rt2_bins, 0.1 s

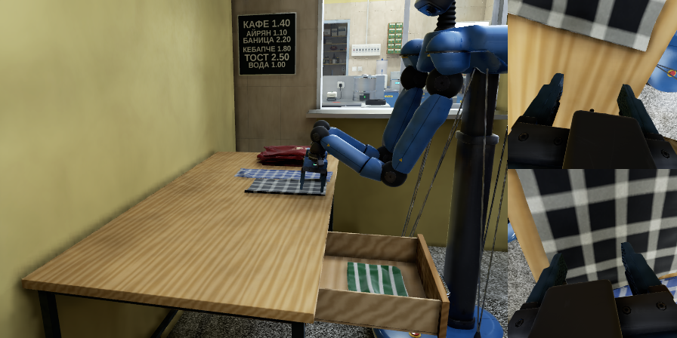R 513 -159 857, 17 2 -98, 98 0 17, 74. L 513 35 859, 13 -5 -99, -99 0 -13, 74. Base. Camera 509 1695 1359, 14 -96 -25, -99 -14 -2

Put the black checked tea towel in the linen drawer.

0 128 128 128 128 128 128 53 128 128 128 128 128 128 53 140 124 125
